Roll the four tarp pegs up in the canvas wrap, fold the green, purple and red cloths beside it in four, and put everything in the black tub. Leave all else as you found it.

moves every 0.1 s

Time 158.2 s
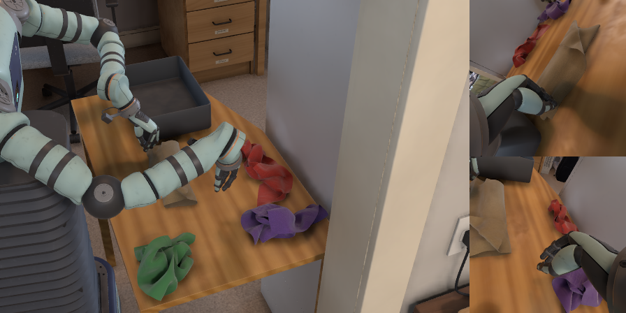C539 R495747528467594489552528581006t513530605i518549605m504549605e435709478 L440761584489599496401489508000t511461603i518460605m504457606e403711661

L491504497502500496500t501503500
L494501498501500497500t501502500
hold
L499499500t501500499
hold
Lt501499499
Rt500502500i500499500m500499500 L499497501i501500500m500501499
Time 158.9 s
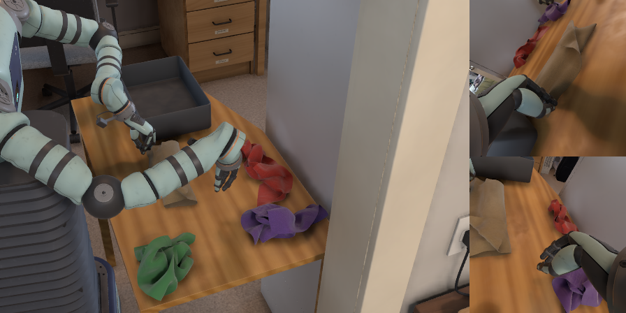C539 R495747528467594489552528581006t513530605i518549605m504549605e435709478 L438762584492600497401493508000t510463603i519460605m503457606e402713660

Rt500505499i500497499 L498489502t501501500i501498501m500499500
Rt500503500i500498500 L498481502t500504501i501495501m500498500
Rt500505500i500496500m500496500 L498478503t500511501i501489501m500491500
R498499501i500496500 L498478505t500506501i500494501m500496500
R495498504499504499500i500495500m500496500 L498478508t501508500i500492500m501493500
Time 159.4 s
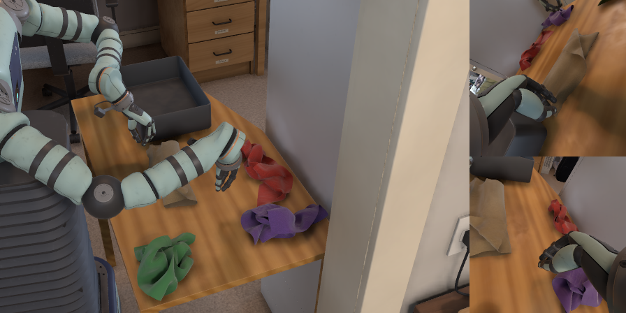C539 R494747528467594489552528581000t513535605i518545605m504545605e435709478 L438754585492600497401493508006t510470603i520452606m502452606e403708662

R490498509497507498500t500503499i500498499m500499500 L499477510501499498500t501504501i499496500m501497500
R484497515497508499500t501511496i499493497m500497499 L501476513t501508501i499491500m501492500
R478496521498508499500t502519492i498487494m500495497 L503475516501499498500t501503501i499496500m500497500
R474497525497509499500t501511497i499494498m500497499 L504476518501499498500t501507500i499493500m500493500
R471497528497509499500t502504499i501500500m500500501 L505477519501499498500t501501500i499499499m500499499
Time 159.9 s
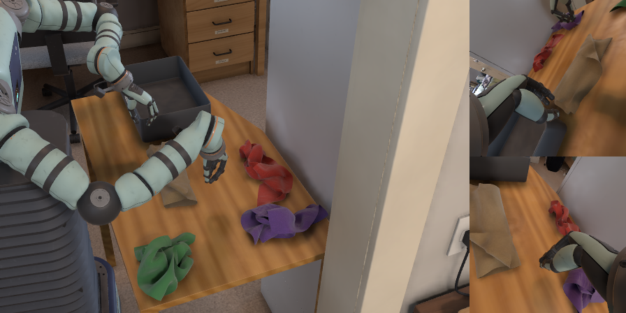C539 R485747537468594488564531570000t510536604i516541605m503542604e433711475 L439741593496600498400496507020t512477604i519444606m503445606e403700669

R469497530497508499500t503503499 L506478519501499498500t501506500i499494499m500494499
R470497530497508499500t502502499i501500500 L506480517501499498500t500501500i499499500m500498500
R472497528498509500500i501500500 L505484515501499498500t500506500i500494500m500493500
R474498526497509500500t501503499i501499500e504504513 L505488513501499498500t500503500i500498500m500497500
R476500524494507497500t501504498m500499499 L505490510t500508500i500493500m500493500
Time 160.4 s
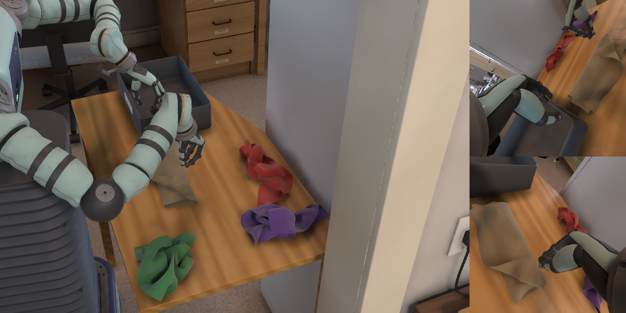C539 R470746552468594488576533557000t511535605i518542605m503543605e434712479 L443732602500600500400500505033t512483604i518438605m503438605e400692675

R478502523492506495500t501504499 L505492508500500499500t500502500i500498500m500499500
R479505522491506495500 L505494507t500506500i500494500m500494500
R480508521491506495500t501504499i499498499 L505495507t500502500i500498500m500498500
R484510516491505494500t501503499i499499499 L505495505t500507500i500493500m500493500
R488512511491505494500t501504499i499498499 L504496504t500511500i500489500m500489500
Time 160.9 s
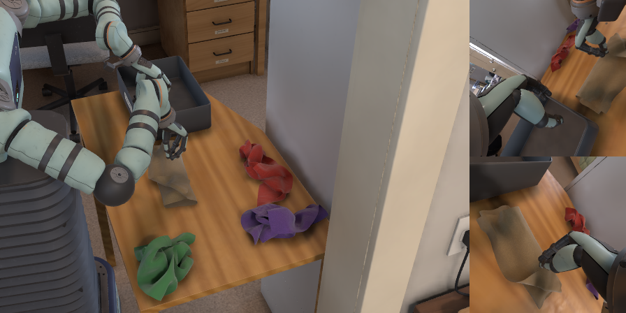C539 R460750563476594475584533542000t512536604i519542605m503543605e438712491 L446729606500600500400500505045t512489604i518432605m503432605e398690678

R493514505494503497500 L502498502t500516500i500485500m500485500
R496515500 Lt501517499i500486500m500483500
R497515498 Lt501512498i500491499m500488500
R497513498 Li500494499
R499507496 Lt500503499
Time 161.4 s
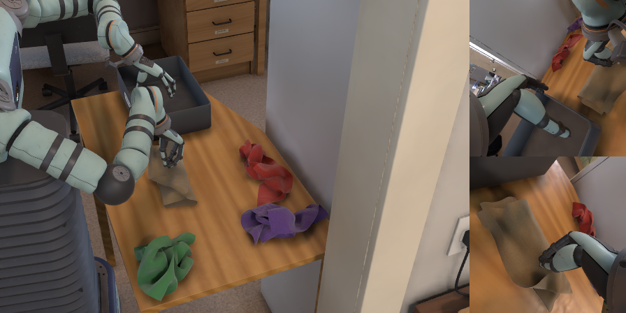C539 R458759564478593471586533538000t512536604i518543606m503543605e436715494 L447729606500600500400500505081t513509603i518413605m503411605e397690678

R502501493
R504499488
R505499485
R505499484
R505499484e495502488
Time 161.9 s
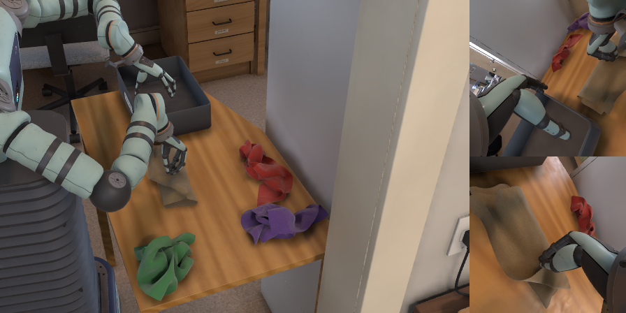C539 R460760558478593471586533539000t512536604i518543606m503543605e435715488 L447729606500600500400500505081t513511603i518411604m503411605e397690678

R505499485t501505499
R505498487t502512496i499492497m500496498
R505499488t503519492i498487494m501494497
R505499489t503521491i498485494m501493497
R505499489
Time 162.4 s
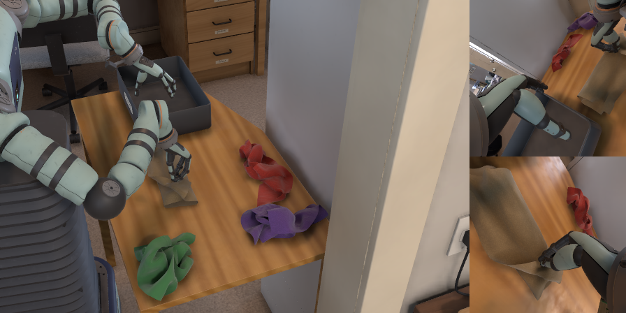C539 R464760551478593471586533539000t511540604i518541605m504543605e433715482 L447729606500600500400500505081t513511603i518411604m503411605e397690678

R503499489i498487494
R500499488502500499500
R496499487503500498500
R492499487504500498500
R489499486504499498500
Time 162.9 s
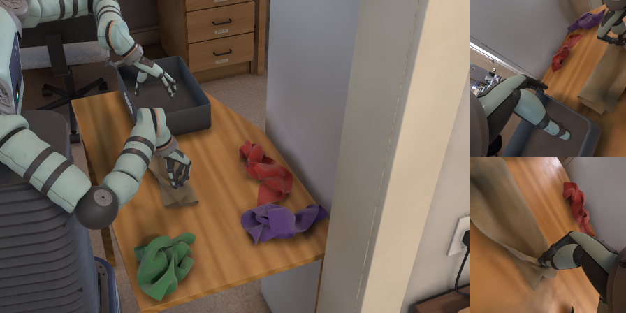C539 R464760545479594474587530540000t511541603i518539605m504544606e430715474 L447729606500600500400500505081t513511603i518411604m503411605e397690678

R488500486504499498500
R488500488504500498500
R489501489505500497500
R490501489507500497500
R490502489508499496500
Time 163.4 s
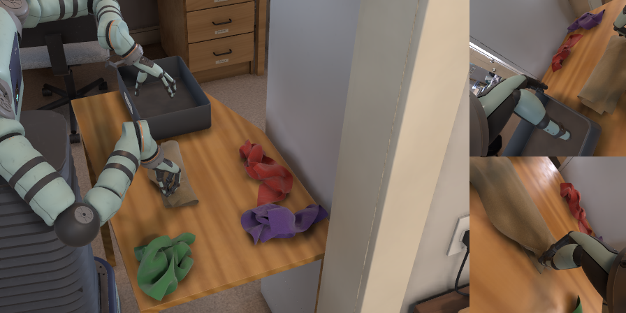C539 R458761539484597483588522543000t511541603i518539605m504544606e422716463 L447729606500600500400500505081t513511603i518411604m503411605e397690678

R490503490508499495500
R489504491508500496500
R490504492507500496500
R494502495504499497500
R498499499502500499500
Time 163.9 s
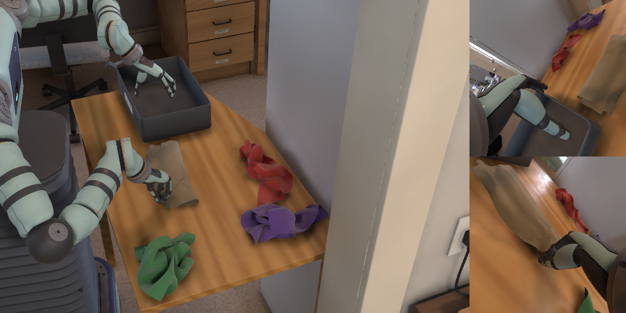C539 R453763534492600497588509546000t511541603i518539605m504544606e411717454 L447729606500600500400500505081t513511603i518411604m503411605e397690678

hold
hold
R499499500
hold
L499498499
hold
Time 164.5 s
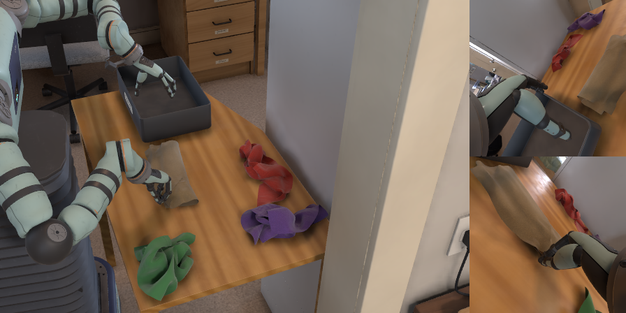C539 R453763534492600498589508546000t511541603i518539605m504544606e411717454 L447729606500600500400500505081t513511603i518411604m503411605e398690678

L499498500
hold
hold
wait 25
R499492500
R499487500t503511496i499493497m500495497
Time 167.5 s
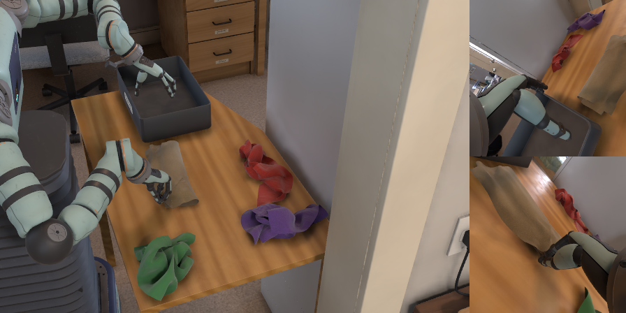C539 R453762534492600497589508546000t511541603i518539605m504544606e411717454 L447729606500600500400500505081t513511603i518411604m503411605e398690678

R499485500t502496500i500505501m500502499
R499486500t502494501i500504501m500501500
R499488500t502488501i499509501m500506500
R499490500t502494501i499502500m500501500
R501491502500500499500t501492501i499506500m500505500
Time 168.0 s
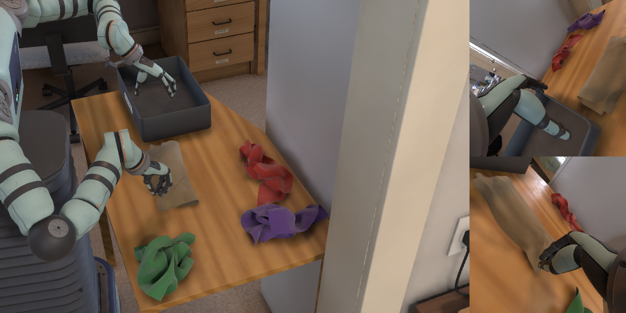C539 R453756534492600498589508546002t513532605i518547606m504548606e413713453 L447729606500600500400500505081t513511603i518411604m503411605e398690678

R503492505501500498500t500498500i500502500m500501500
R505494508501500498500t500493500i500507500m500506500
R508494511500500498500t500499500i500501500m500501500 L499499500
R510494514500500498500t500494500i500506500m500506500 L500501497500499500500
R510495516501500498500t500498500i500501500m500501500 L502505492500498500500
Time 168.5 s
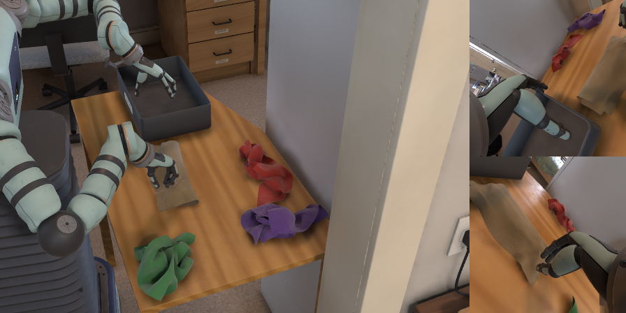C539 R457753539495600498589505546012t513527605i518552606m504552606e417715457 L447729606500600500400500504081t513511603i518411604m503411605e398690677

R510496516501500497500t500493500i500507500m500506500 L505509486500497500500
R510496514501500497500t500499500i500501500m500501500 L507512482500497500500
R509497512501500498500t500494500i500506500m500506500 L508515478500497500500
R507497511501500498500t500499500i500501500m500501500 L509518476500497499500
R504499509t500494500i500506500m500506500 L508519476500498499500
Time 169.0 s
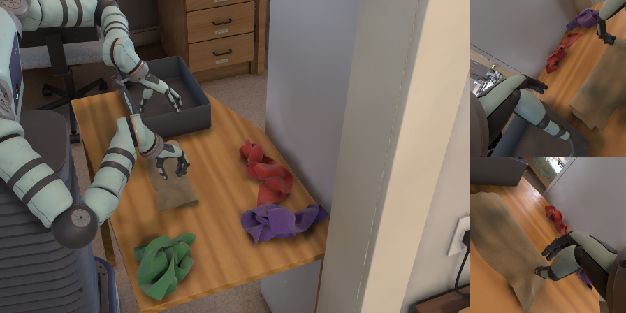C539 R463752546499600500589501546024t512521605i518558606m504558606e422717464 L452738595500600500400500498081t513511603i518411604m503411605e406697667

R503502507t500499500i500501500m500501500 L507518478500498500500
R502504506t500494500i500506500m500506500 L506517481500497500500
R501505506t500499500i500500499m500501500 L504516485500497499500
R501505505t500494500i500505500m500506500 L502513490
R501504503t500490500i500510500m500510500 L501511493
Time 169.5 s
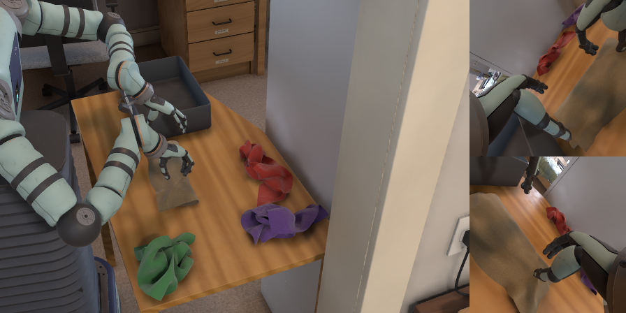C539 R465755549500600500589500546032t512517605i518562605m504562606e422719468 L455747586500600501400500494081t513511603i518411604m503411605e410704656

R500502502t501485500i500515500m500515500 L501511495e501504495
R499501501t501482500i500517500m500517500 L500510495
Rt500482499i500517499m500517500 L500509496
R499500500t500487498i500512498m500512499 L500509497
R499500500m500507499 L500509498
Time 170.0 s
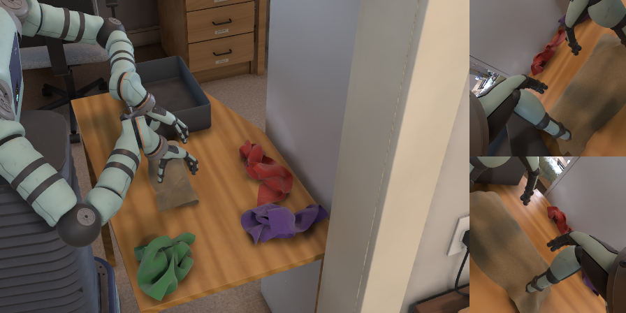C539 R465756550500600500589500546081t513493604i518588605m503587606e422720468 L456754583500600501400500494081t513511603i518411604m503411605e410707653

R499501500 L499509498
R499502500 L499509499
R498504501 L499510501
R498506501 L499510501
R499508500 L499509500
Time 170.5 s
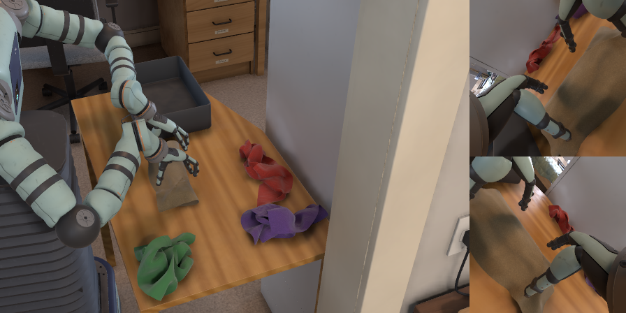C539 R465759550500600500589500546081t513489603i518585605m503590605e421721468 L456760583500600500400500494081t513511603i518411604m503411605e409710652

R499510500 L499509500
R499511500 L498510500
R499512500 L499510501
R499513500 L499509501
R499508501 L499505500
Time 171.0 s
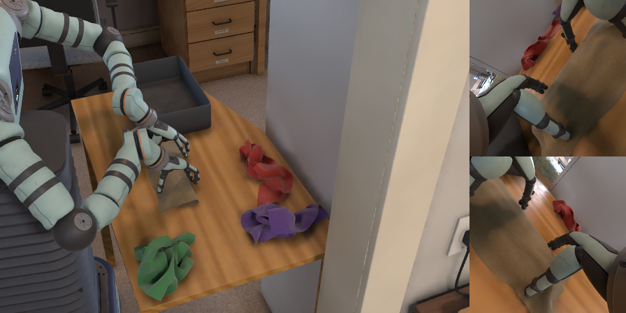C539 R465766550500600500589500546081t513489603i518585605m503590605e419724469 L456766583500600500400500494081t513511603i518411604m503411605e407713652

hold
hold
R499498500
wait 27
R498498500t500502501i500501500m500499501 L498498500t500498501i500502501m500502500
R497498499t500506502i500498501m500497501 L497498500t500495502i500504501m500503500
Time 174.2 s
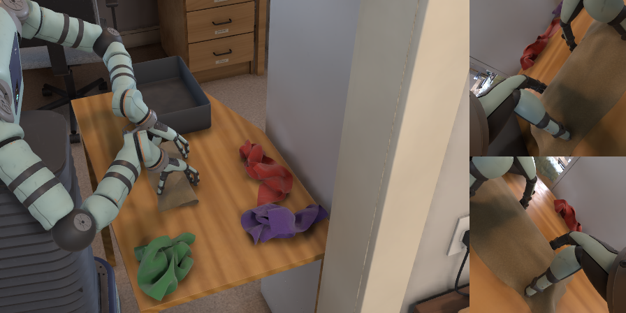C539 R465767550500600500589500546081t513490604i518585606m503589606e419724469 L456766583500600500400500494081t513510603i518412605m503412605e407713652

R497499499t500504501i500499500m500495500 L496499500t500492502m500501500
R497499499t500504501i500498500m500498499 L496499500t500489502i500504501m500501500
R497498500t500510502i500494501m500496500 L497498500t500497500i500501499m500505500
R497498500t500517502i500488501m500494500 L498498499t500497501m500502500
R497498500t500516502m500493500 L497499499t500491501i500502500m500504500
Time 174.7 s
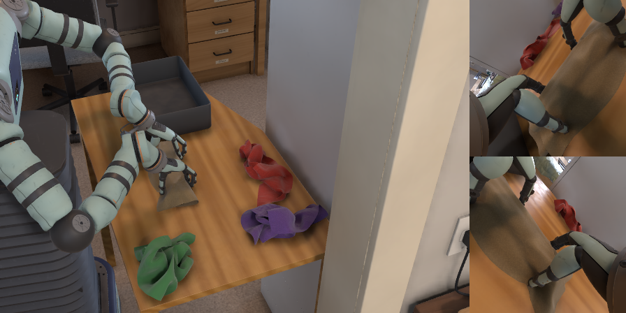C539 R464767550500600500589500546062t513504606i518575607m503582605e418724468 L455766582500600500400500494071t513502605i517421607m503416605e407714652

R497499499t500512501i500492500 L497499500t500484501i500506501m500505500
Rt500509500i500495500m500496500
R498499499t500508499i500494500 L498499500t500489500i500503500
L498499500i500503500m500502501
R498499500t500508499i500492500m500498500 L498499500m500502500
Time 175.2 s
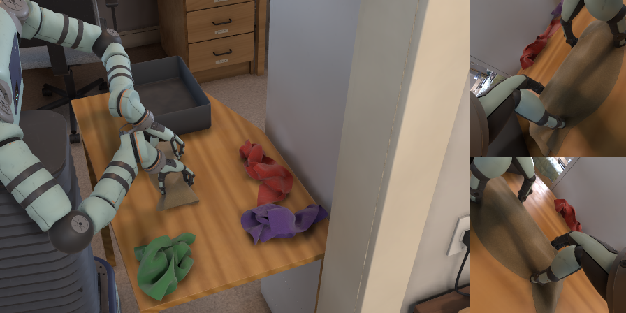C539 R463767549500600500589500546055t513508606i518575606m504577605e418724468 L454766582500600500400500494059t512494606i517424608m503421606e407714652

Rt500509499i500491500m500497500 Li500504500
Li500504500
Rt501510499i500490500m500497500 Lt501489499i500503499
Rt500511499i500489499m500497500 Li500503499
Ri500488499 L498499500i500503499m500501500
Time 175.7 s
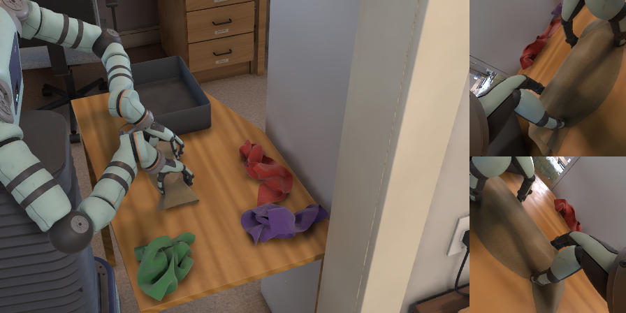C539 R463767549500600500589500546053t513508605i517575606m504573605e417724467 L454766582500600500400500494057t512494606i517426608m503422605e407714652

R498499500t500512498m500497499 Lt501489499i500504499
Rt500513498i500487499m500497499 Lt502488499i500505499m500502500
Rt500514498i500487499m500496499 Lm500502500
Rt500516498i500486499m500495500 Lt502488499i500506498m500503500
Rt500516498i500485499m500494500 Lt502487498i500508498m500505499
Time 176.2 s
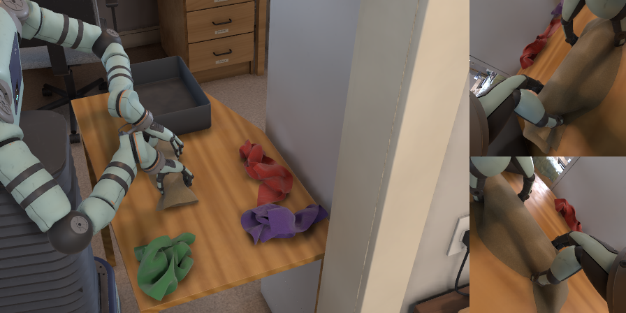C539 R463767549500600500589500546050t513509605i517573605m503572605e417725467 L454767582500600500400500494051t512490605i517427607m503425605e406714652

Lt502486498i500510498m500506499
Lt501486498i500512499m500507500
Lt501485498i500513499m500506500
Lt501488498m500505500
Lt501491499i500509500m500503500
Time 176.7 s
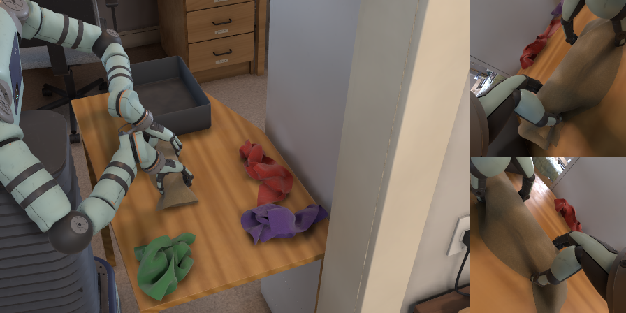C539 R463767549500600500589500546050t513509605i517572605m503571605e417725467 L454767582501600500400501494041t512485604i517430605m503433605e406714652

Lt501494500i500507500
Lt501496500i500506500m500501500
Lt501497500i501505500
Lt500497500i501504500m500499500
Lt500498500i500503500
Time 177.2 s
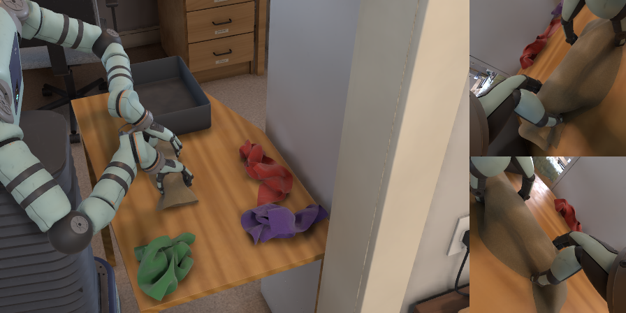C539 R463767549500600500589500546050t513509605i517572605m503571605e417725467 L454767582500600500400500494043t512487605i518430606m503433605e406714652

hold
hold
Lt500498500
Li500502500
hold
hold
Rt500517498
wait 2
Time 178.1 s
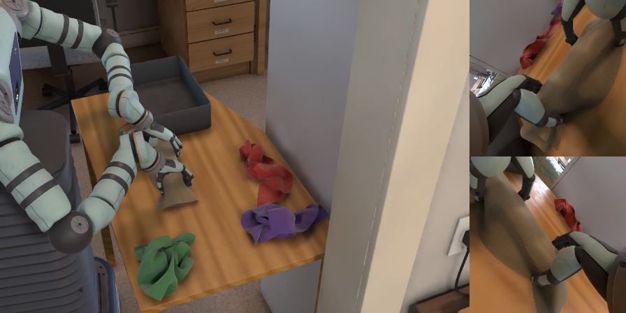C539 R463767549500600500589500546050t513509605i517572605m503571605e417724467 L454767582500600500400500494045t512488605i517430606m503433605e406714652

hold
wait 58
Rt500519497i500485498m501494499 Lt501497500i501503500
Rt501522497i500483498m501493499 Lt501490499i500507500m500502500
Rt501522496i500482498m500492499 Lt501482497i500512499m500505499
Rt500523496m500492499 Lt502476495i500516498m500507499
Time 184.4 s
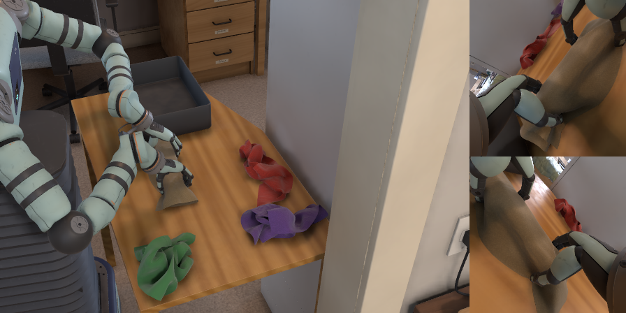C539 R463767549500600500589500546050t514509605i517571605m503571605e417725467 L454767582500600500400500494043t512487605i517431606m503434605e406714652

Rt500523496
Lt502478495m500505499
Li500516498
Li500517497
Lm500505499
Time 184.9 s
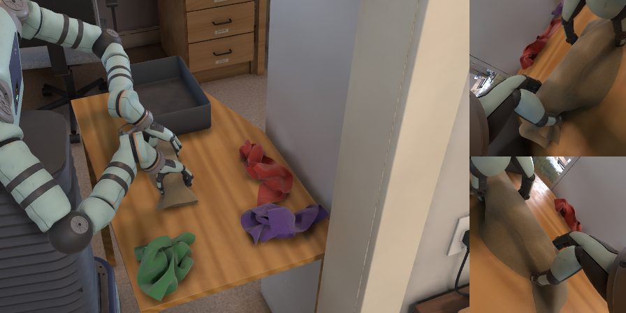C539 R463767549500600500589500546050t514509605i517571605m503571605e417725467 L454767582501600500400501494037t512484604i518432605m503437605e406714652

Lt502478495
hold
hold
Ri501482498
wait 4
L499498500
R498497501500499500500 L499497500
R498495501 L499495499
R499494501t500524496 L499494499
R499492501 L499493500
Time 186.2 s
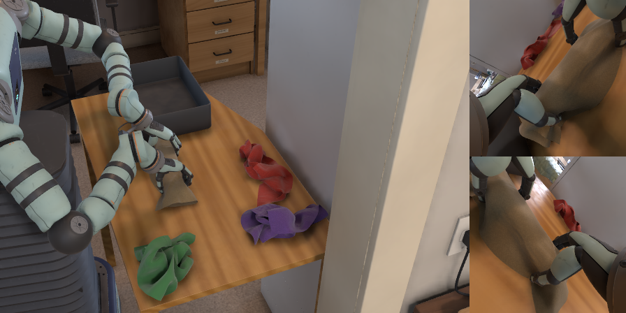C539 R463766549500600500589500546050t514509605i517571605m503570605e417724467 L454765582501600500400501494037t512484604i518432605m503438605e407714652

R499491501m501492499 L499491500e504493501
R499491501 L499490500
R498490501 L499491499
L499493499
R498496501
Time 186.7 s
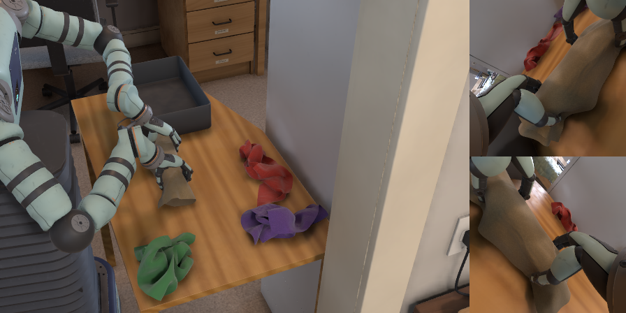C539 R463762549500600500589500546050t514508605i517571605m503570605e418723467 L454762582501600500400501494037t512484604i518432605m503438605e408712652

L499498500
R499498501
R499497501 L499498500
R500490501 L500490500
R502481502 L502481500
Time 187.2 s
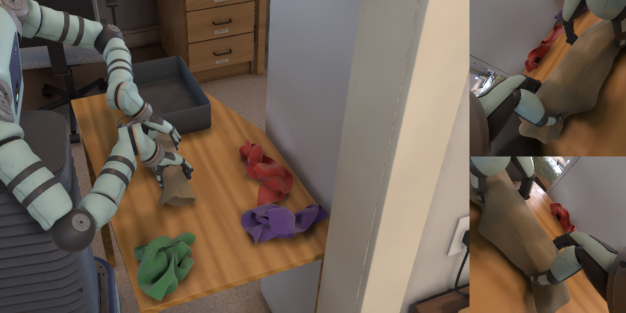C539 R463760549500600500589500546050t514508605i517571605m503570605e419722467 L454759582501600500400501494037t512484604i518432605m503438605e408711653

R503477502 L503477501500500500500
R503477502500498500500 L503477501
R503477503 L503478501
R502478503 L502479501500499501500
R502479503 L502479501
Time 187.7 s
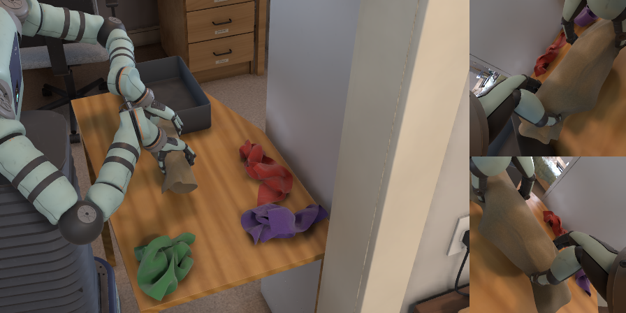C539 R465748550501600500589499546050t514508605i517571605m503570605e424717467 L456748583500600500400500492036t512484604i518432605m503438605e411706653

R502480503 L502480502500500500500
R502480506500498501500 L501480505
R501479511 L500480509
R499479516 L499480515500499500500e499484513
R498481521500498500500 L498481520
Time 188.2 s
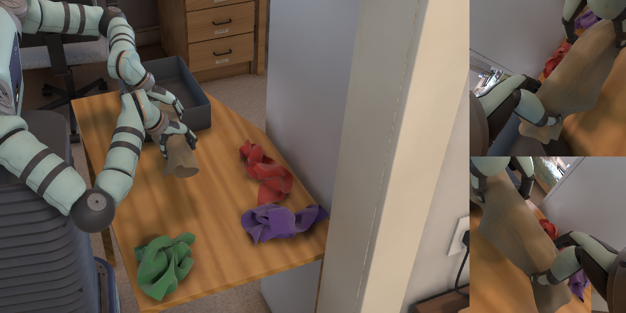C539 R467738555500600501588500548050t514508605i517571605m503570605e430713471 L457738588501600500400501491036t512484604i518432605m503438605e411699657

R497484524 L497484522
R497489525 L496489523
R497493525 L496494524
R496496525500498500500 L496497524500499500500
R496498526 L496498525
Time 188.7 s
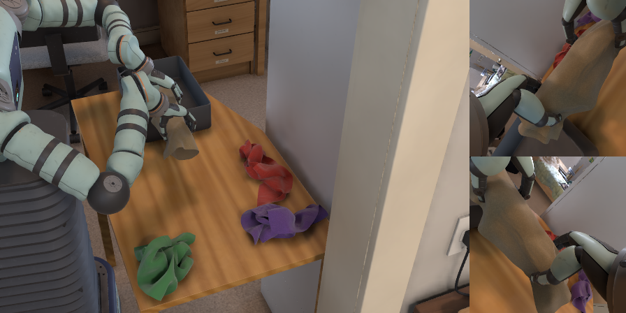C539 R466735568500600500587500549050t514508605i517571605m503570605e436712483 L455735601501600500401501490036t512484604i518432605m503438605e405695668

R495498527 L495498526
R495498529 L495498528501500501500
R495498530500498500500 L495499529
R495498531 L494499530500499500500
R494498531 L494499530
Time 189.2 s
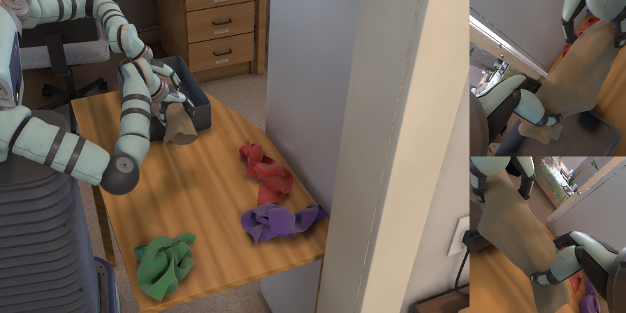C539 R464735584500600500586500550050t514508605i517571605m503570605e439712498 L453735617501600500401501488036t512484604i518432605m503438605e394693679

R494498532 L494498531
R494498532 L494498531
R494498532500498501500 L494498530
R494498531 L494499530501499501500
R494498530501498500500 L494498530
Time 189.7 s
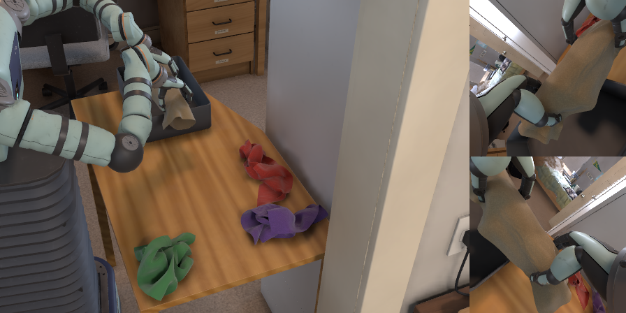C539 R461735602500600500586500551050t514508605i517571605m503570605e439710515 L450735634500600500401500487036t512484604i518432605m503438605e381688689

R494498530 L494498529500500500500
R495498529 L494498528
R495498528 L494498527500499500500
R495498526 L495498525
R495498524501498500500 L495499523
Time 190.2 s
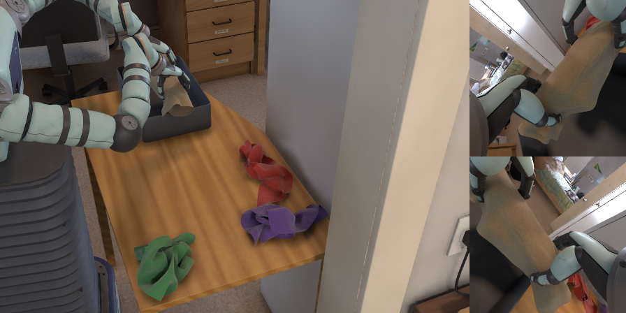C539 R459735616500600500585500552050t514508605i517571605m503570605e437707530 L447735648500600499401500486036t512484604i518432605m503438605e368682694

R496498521 L496498521501500500500
R496498520 L496498519
R496500519500499500500 L496500518
R496502518 L497503517500500500500
R496506517 L497506516
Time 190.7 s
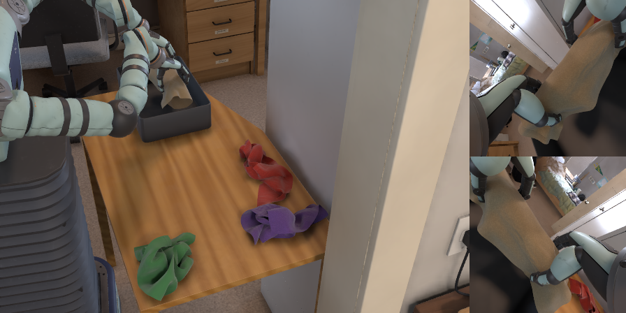C539 R457737628500600500585500553050t514508605i517571605m503570605e434704540 L446736661500600500401500485036t512484604i518432605m503438605e361678696

R497509515e496492514 L497509514
R497510512e500488510 L498511511
R498512508e501489507 L499512507
R499513503e501492504 L499514503
R499515500e501493502 L499516500
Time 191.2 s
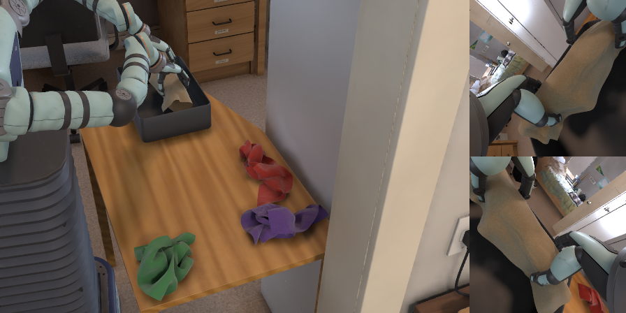C539 R457743633501600500585499553050t514508605i517571605m503570605e433700545 L445743666500600500401500485036t512484604i518432605m503438605e358679696

R499518499e500495502 L500518498
R499519499e499496503 L500520498
R499520499e499497504 L500521498
R499520499e498497505 L499521498
R499518500e497497506 L499519499
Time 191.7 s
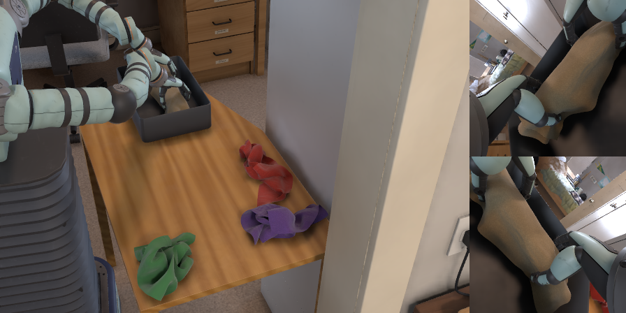C539 R457756633501600500585499553050t514508605i517571605m503570605e433698546 L445755666500600500401500485036t512484604i518432605m503438605e359687695

R499515499e497497506 L499516498
R497512498e497498505 L498514497
R496510498e497500504 L497511497
R494508497e498502502 L495508496
R493506497 L493507496
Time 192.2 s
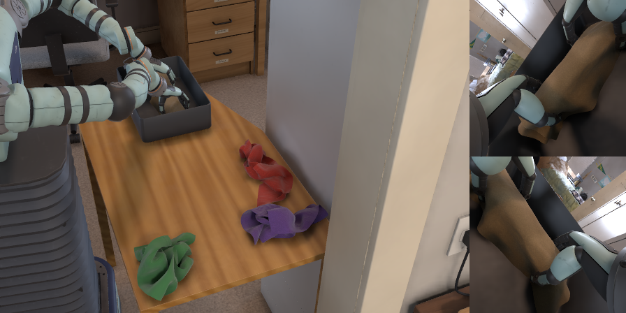C539 R456763633501600500585499553050t514508605i517571605m503570605e432697548 L444763665500600500401500485036t512484604i518432605m503438605e359692695

R493503497500499501500 L494504496
R493501497499499502500 L494502496500501502500
R493500497 L494501496
R493500497499499502500 L494500496499500502500
R493500497 L494500495499500502500
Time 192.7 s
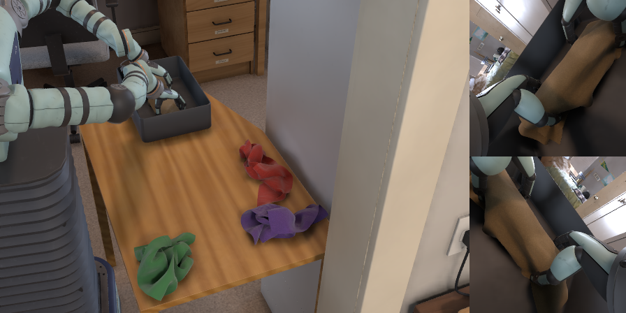C539 R453765632498600499585502553050t514508605i517571605m503570605e432698547 L441764664498600499401498485036t512484604i518432605m503438605e358692695

R493499497500499502500 L494499495
R492499496500500503500 L493499496500501502500
R492498497499500503500 L493499496499501502500
R495498498
R497498499 L498498498
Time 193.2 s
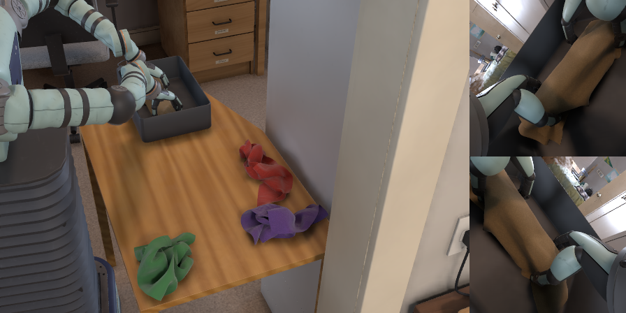C539 R450765631495600499585505553050t514508605i517571605m503570605e433699546 L438765663496600498401495485036t512484604i518432605m503438605e357692695

hold
hold
R496498498500499502500 L497498497500500502500
R494497497499499503500 L495498496499500503500
R493497497498499504500 L494497496499500504500
R494497498498499504500 L494497496499501504500
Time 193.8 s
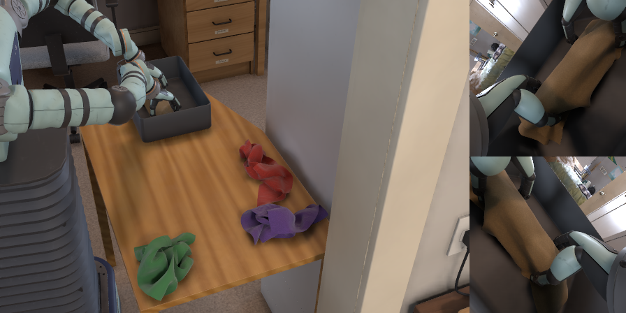C539 R449765630492600497584508553050t514508605i517571605m503570605e433699546 L436765663492600497402492485036t512484604i518432605m503438605e357691695

R494497498499499505500 L495498497499501504500
R493497497499499505500 L495498497499501504500
R493498497499500504500 L494497496499500504500
R494498497499500504500 L494497496499500504500
R493497497498499504500 L495497496498501504500
